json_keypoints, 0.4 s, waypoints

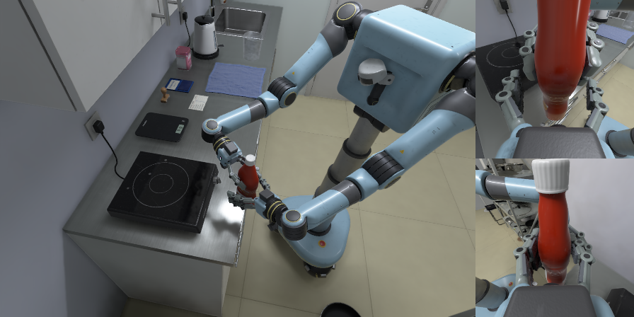R 600 -17 217, -4 98 -22, 100 5 0, 47. L 605 -42 166, 4 -95 -32, -100 -4 -1, 104. Camera 948 358 916, -40 -52 -76, -82 57 5
{"right": {"points": [605.8, -133.8, 243.1, 566.9, -18.3, 217.0, 634.0, -15.2, 217.2]}, "left": {"points": [599.5, 72.2, 203.4, 542.8, -44.2, 165.1, 666.4, -39.0, 166.0]}}

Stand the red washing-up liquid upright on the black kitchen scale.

{"right": {"points": [604.4, -178.9, 266.2, 577.3, -61.4, 240.1, 634.5, -62.1, 240.2]}, "left": {"points": [596.7, 119.9, 219.0, 540.1, 3.5, 180.6, 663.7, 8.8, 181.7]}}
